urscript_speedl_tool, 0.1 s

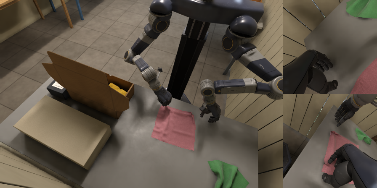R 169 827 538, 0 100 -1, 88 0 -48, 17, tips 15 24 124, 15 69 126, 7 44 74, -10 41 66, -21 39 59. L 418 827 431, -12 99 6, -87 -14 48, 36, tips 15 -21 124, 21 -72 125, 4 -73 125, -12 -74 122, -28 -75 109. Base. Camera 1642, 3 81 59, 100 -4 0

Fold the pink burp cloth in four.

speedl(in_tool([-0.030, 0.003, -0.066, 0.01, 0.00, 0.43]), a=5) # right
rq_move(209) # right
set_thumb([0.000, 0.000, 0.000]) # right
set_index([0.000, 0.000, 0.000]) # right
set_middle([0.000, 0.000, 0.000]) # right
set_ring([0.000, 0.000, 0.000]) # right
set_little([0.000, 0.000, 0.000]) # right
speedl(in_tool([0.040, 0.013, -0.062, 0.19, -0.04, 0.54]), a=5) # left
rq_move(155) # left
set_thumb([0.000, 0.000, 0.000]) # left
set_index([0.000, 0.000, 0.000]) # left
set_middle([0.000, 0.000, 0.000]) # left
set_ring([0.000, 0.000, 0.000]) # left
set_little([0.000, 0.000, 0.000]) # left
set_base([0.000, 0.000, 0.00])
